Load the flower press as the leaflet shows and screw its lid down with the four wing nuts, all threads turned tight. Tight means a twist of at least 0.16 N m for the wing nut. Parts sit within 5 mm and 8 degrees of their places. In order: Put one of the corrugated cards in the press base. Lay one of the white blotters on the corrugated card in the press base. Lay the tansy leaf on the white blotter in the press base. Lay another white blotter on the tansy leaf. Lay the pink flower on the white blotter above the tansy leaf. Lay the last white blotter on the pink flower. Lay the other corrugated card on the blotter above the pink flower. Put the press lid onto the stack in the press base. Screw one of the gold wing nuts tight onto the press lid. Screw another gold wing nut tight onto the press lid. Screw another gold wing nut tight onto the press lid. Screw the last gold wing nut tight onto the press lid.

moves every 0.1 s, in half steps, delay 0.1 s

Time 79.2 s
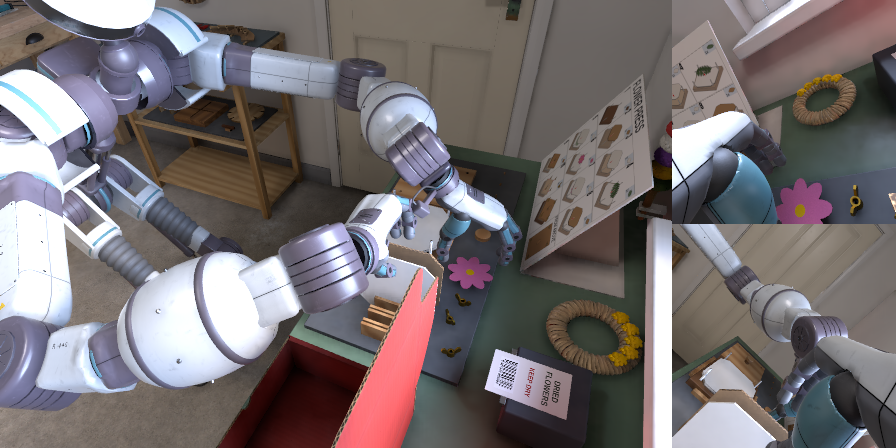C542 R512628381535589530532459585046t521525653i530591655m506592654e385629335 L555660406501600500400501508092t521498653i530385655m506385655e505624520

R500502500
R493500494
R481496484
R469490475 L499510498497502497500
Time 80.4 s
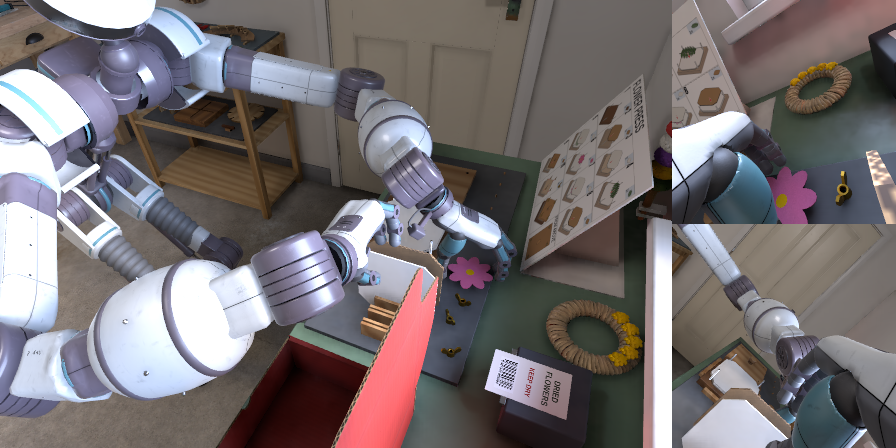C542 R506626376535589529532459585046t521525653i530591655m505591654e379629332 L555671405504600499400504507092t521498653i530385655m506385655e504631521

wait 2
L500500500t500498500i500503500m500503500
Lt500494500i500506500m500507500
L500498500t500491500i500509500m500510500
Lt500496500i500504500m500505500
Lt500501500i500499500m500500499
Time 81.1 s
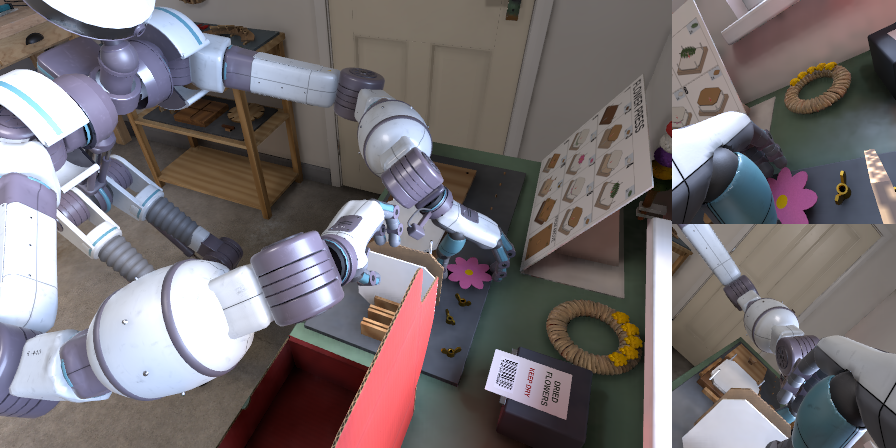C542 R506626376535589529532459585046t521525653i530591655m505591654e379629332 L554671405503600499400504507083t521494653i530391655m506391655e504631521

Lt500498500i500501500m500500499
Li500501500
Lm500501500
Lt500497500i500502500m500502500
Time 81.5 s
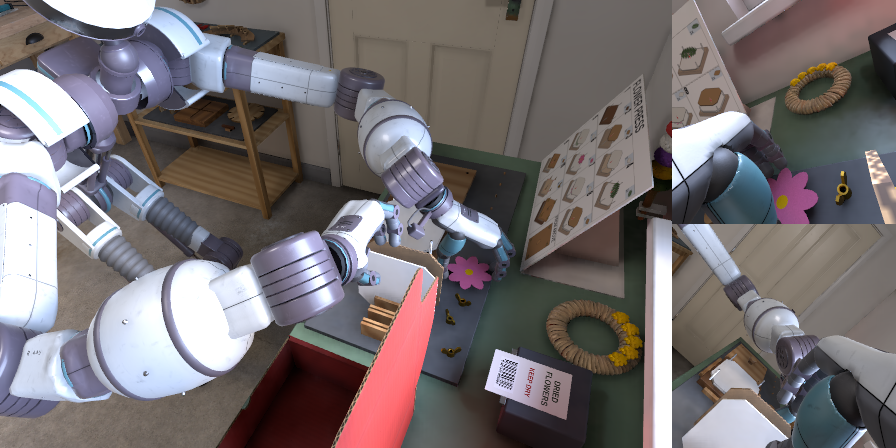C542 R506626376535589529532459585046t521525653i530591655m505591654e379629332 L555671405504600499400504507082t521494653i530391655m506392654e504631521

hold
hold
L500498500
L500488500e503488501
L500474500e504480500
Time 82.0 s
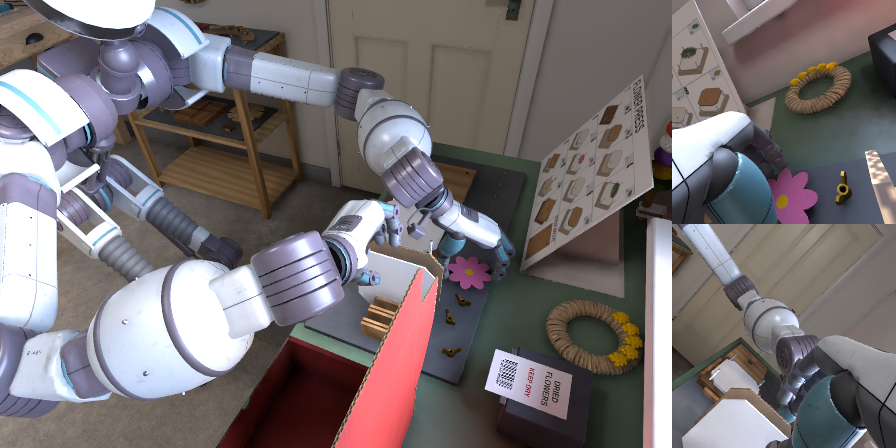C542 R506626376535589529532459585046t521525653i530591655m505591654e379629332 L555671405504600499400504507081t521493653i530392655m506392654e504630521

L500452500e506472498
L499436503e506470498
L492422512e507466508
L480428527e509470522
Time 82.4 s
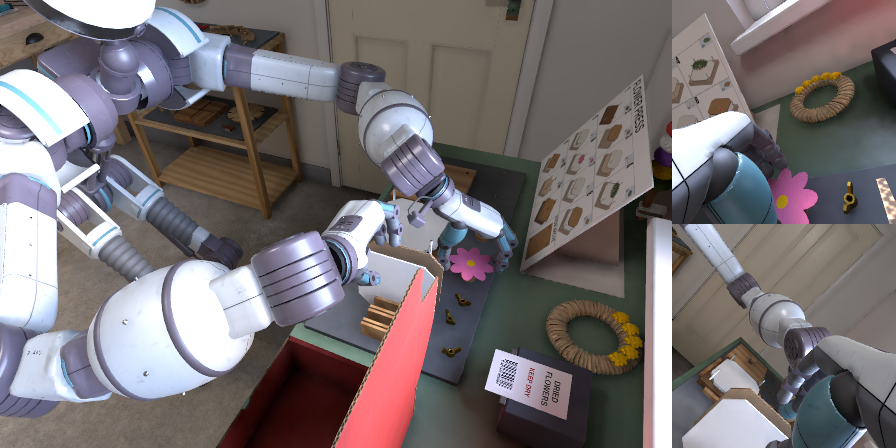C542 R506626376535589529532459585046t521525653i530591655m505591654e379629332 L555662405504600499400504507081t521493653i530392655m506392654e505626521

Re497494497 L464450550e508484548
L449478569e506500571
L444498582501500502500e503510580
L442504582e500510579
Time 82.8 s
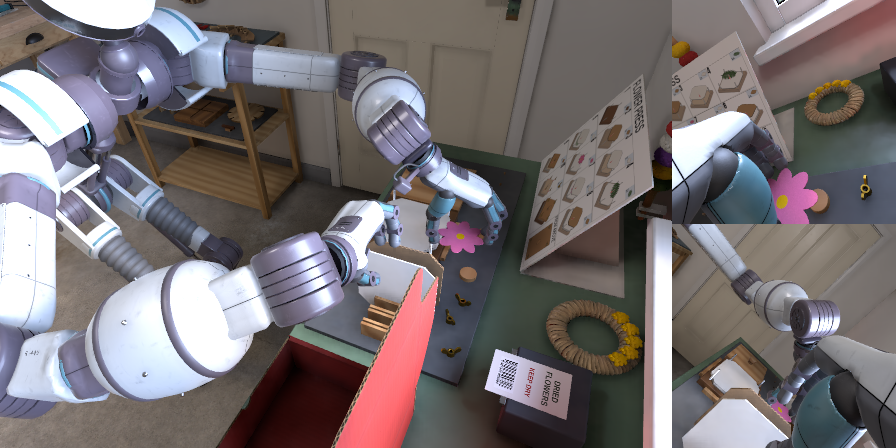C542 R506626376535589530532459585046t521525653i530591655m505591654e378628332 L548652414504600498400505507081t521493653i530392655m506392654e507622530

L442504582e498510578
L441504581e495508577
L446514577501502504500
L452526565
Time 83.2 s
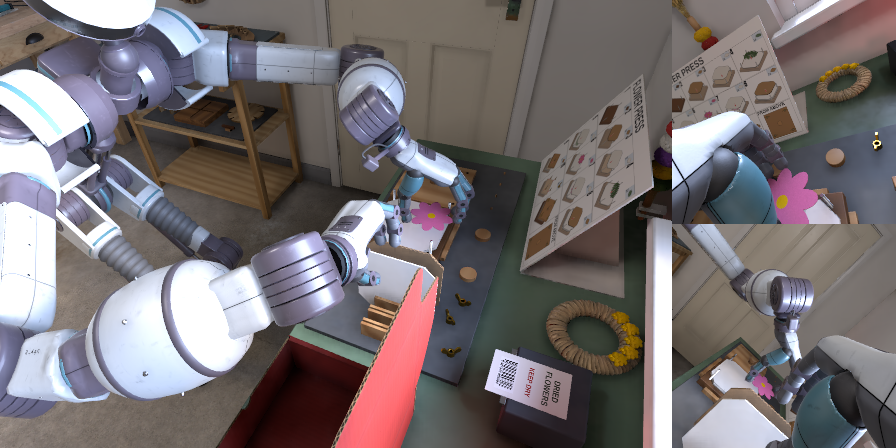C542 R506626376535589530532459585046t521525653i530591655m505591654e378628332 L536652431504600498400505507081t521493653i530392655m506392654e506624546

L470538544
L484542521503500501500
L496530506
hold
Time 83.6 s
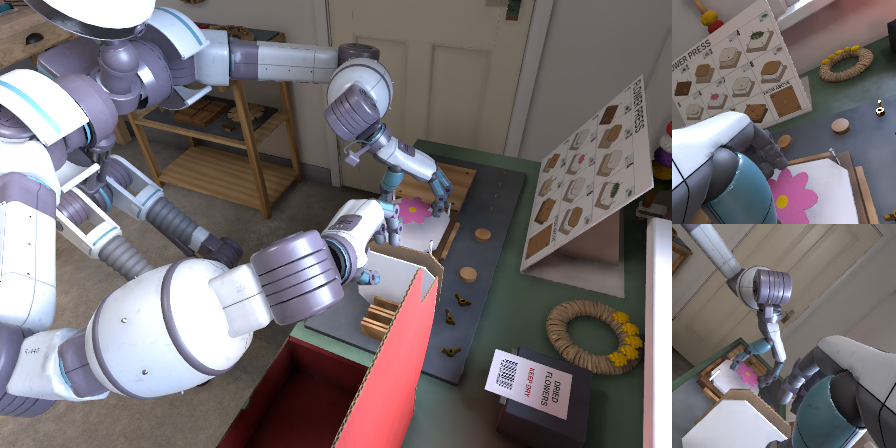C542 R506626376535589529532459585046t521525653i530591655m505591654e378628332 L529658440504600498400504508081t521493653i530392655m506392654e504628556

hold
hold
L499512498
L501522497
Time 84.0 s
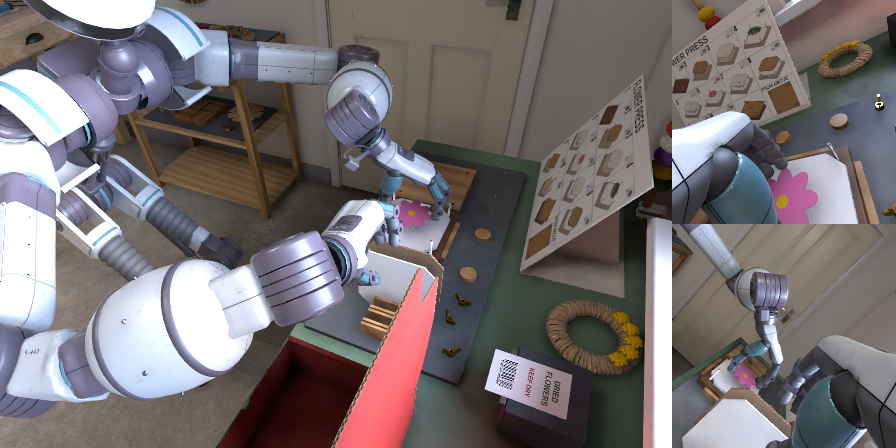C542 R506626376535589529532459585046t521525653i530591655m505591654e378628332 L529660440504600499400504508081t521493653i530392655m506392654e504629556

L501526497e499506503
L502518499
L500510500
hold
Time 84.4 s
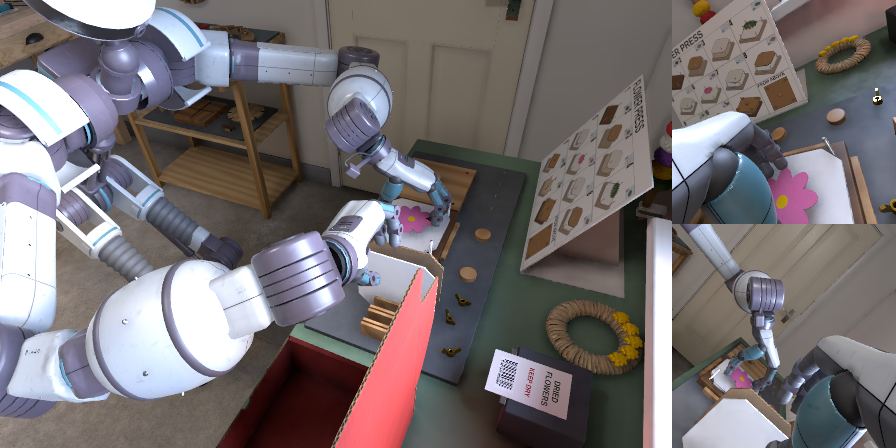C542 R506626376535589529532459585046t521525653i530591655m505591654e378628332 L529664440503600499400503508081t521493653i530392655m506392654e504630556

hold
hold
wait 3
R512504510 Lt499498500
R527508520 Lt500499500i500501500m500501500
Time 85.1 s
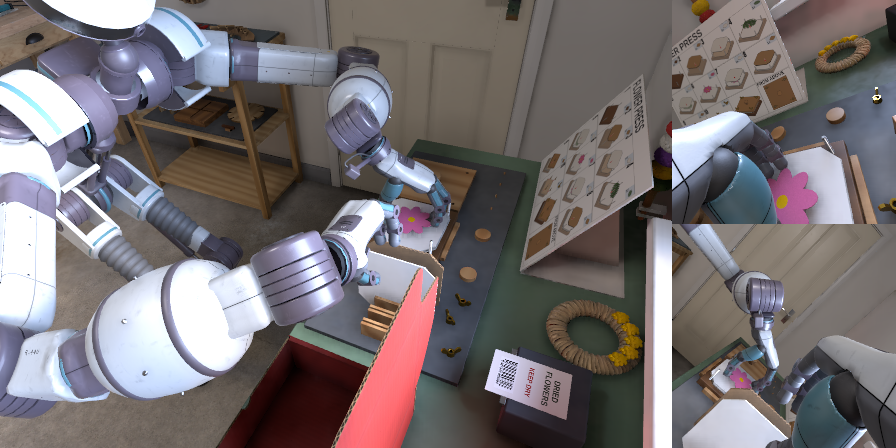C542 R506626376535589529532459585046t521525653i530591655m505591654e378628332 L529664440503600499400503508081t521493653i530392655m506392654e504630556

R537510529 L500502500t500501500i500499500m500499500
R533510526
R520506518 Lt500501500
L500498500t500502500i500498500m500498500
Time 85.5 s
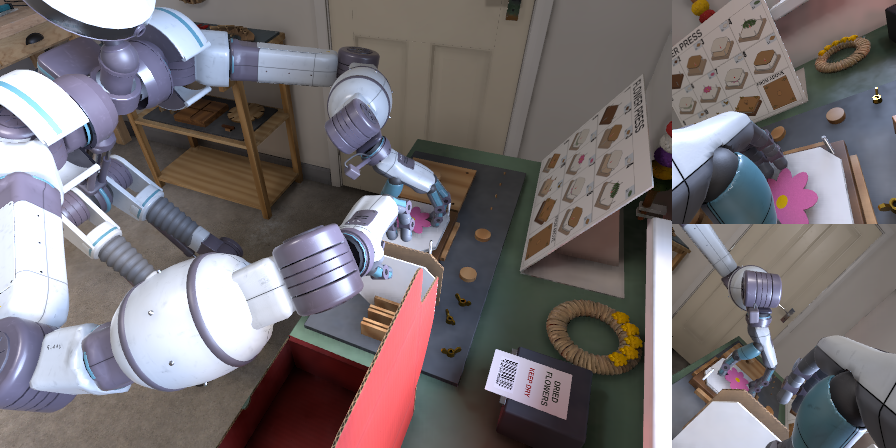C542 R512628381535589530532459585046t521525653i530591655m505591654e384629335 L529664440503600499400503508082t521494653i530391655m506392654e504630556

L500484500t500503500i500497500m500497500
R500500500 L501462502500502500500t500507500i500494500m500493500
L506432510500508500500i500494500m500493500
L513418527500516500500t500504500e502454533
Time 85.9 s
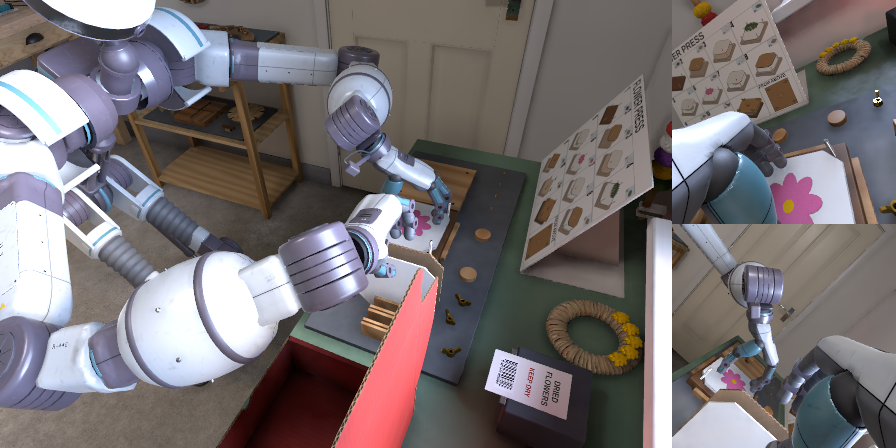C542 R512628381535589529532459585046t521525653i530591655m505591654e385629335 L529661440503600499400503508088t521497653i530388655m506388654e504629556

L529444564500534500500e487462593
L544484599501552502500e464480647
L556514622500562504500e445494669
L556520624500564504500e437490659
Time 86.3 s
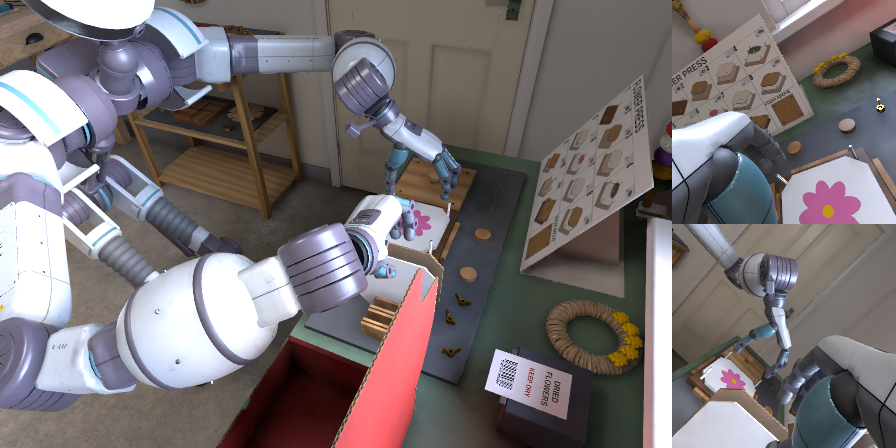C542 R512628381535589530532459585046t521525653i530591655m505591654e385629335 L534650451503600500405503530097t521501653i530384655m506383654e502623572

L554518618499564503500e435488638
L551516609499560503500e441486613
L540512587499548503500
L528510562499532503500
